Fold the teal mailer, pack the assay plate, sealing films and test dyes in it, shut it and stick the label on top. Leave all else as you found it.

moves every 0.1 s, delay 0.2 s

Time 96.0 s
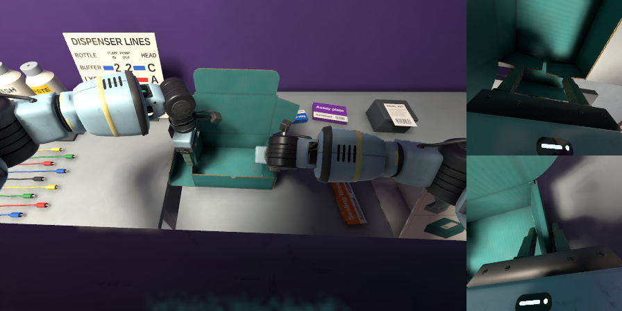C555 R530637344506586550600498493036e598571292 L467628343500600502495502400077e402558302 E502556

R499516496486499502500
R500515496486499503464
R502509498491499505500e506499498
R505505499497498507500e513498495
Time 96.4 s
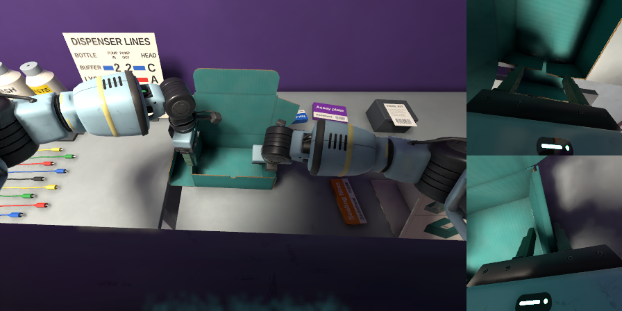C555 R529642342504595532600499493030e595572293 L467628343500600502495502400077e402558302 E502556

hold
R501505499499499500500
hold
hold
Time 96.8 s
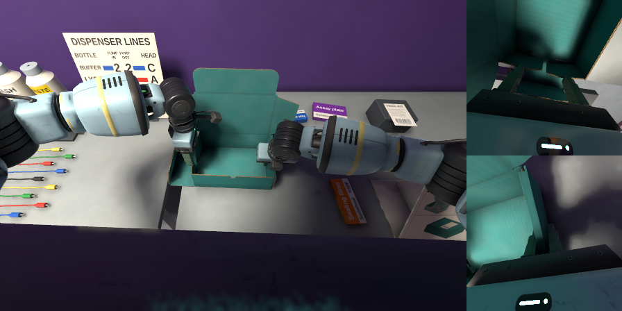C555 R530642342496595531600506495014e599571292 L467628343500600502494502400077e402558302 E502556

R498505500
hold
hold
R499505501499501496500
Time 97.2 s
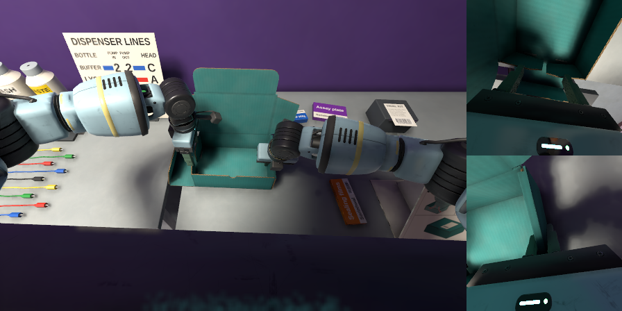C555 R531642342498595531600504495011e598571292 L467628343500600502494502400077e402558302 E502556

R500506502499503491500
R500505502499503493500
hold
hold
